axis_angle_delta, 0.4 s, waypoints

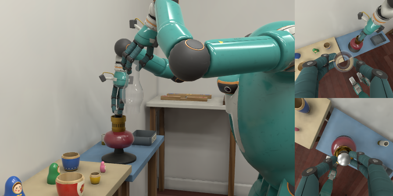R 549 -79 197, 9 3 -100, 41 -91 1, 29, tips 0 -25 146, 12 20 147, -12 22 147. L 460 116 371, 45 -29 -84, -54 -84 0, 34, tips 0 26 145, 12 -25 146, -12 -26 147. Base. Camera 286 1242 441, 11 -98 -15, -99 -11 0

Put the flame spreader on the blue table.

right position: 0.0 0.0 1.4; gripper: 1.1; thumb: 0.0 1.2 -0.4; index: 0.0 -0.7 -0.3; middle: 0.0 -0.8 -0.3
left position: 0.0 0.0 0.1; gripper: 2.0; thumb: 0.0 -2.0 -0.7; index: 0.0 1.5 -0.5; middle: 0.0 1.6 -0.5
base: 0.0 0.0 0.0
